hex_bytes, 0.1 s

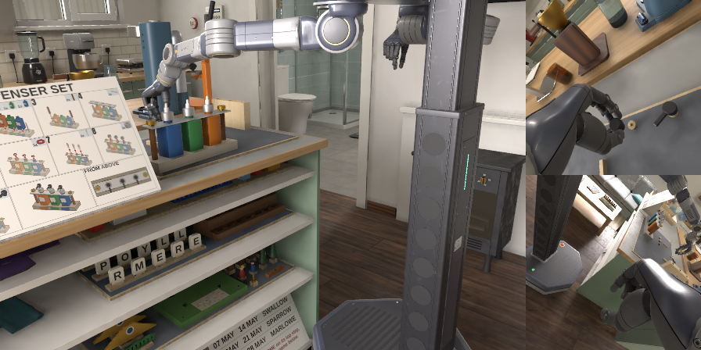R 506 153 1720, 0 100 0, -67 0 -74, 18, tips 15 24 124, 15 70 126, 7 43 74, -10 40 66, -21 39 59. L -364 284 1522, -1 100 -1, 84 0 -54, 16, tips 15 -31 124, 24 -61 125, 6 -63 125, -9 -40 60, -21 -40 54. Base. Camera 1247, -1 32 95, 100 3 0

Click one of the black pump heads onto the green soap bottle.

8048047FD800800800CFF8008008008008008008008008008008008008008008007C988177880A7F98EEFBF80D7E67F37F780D7F480180D802800800800800800800800800800
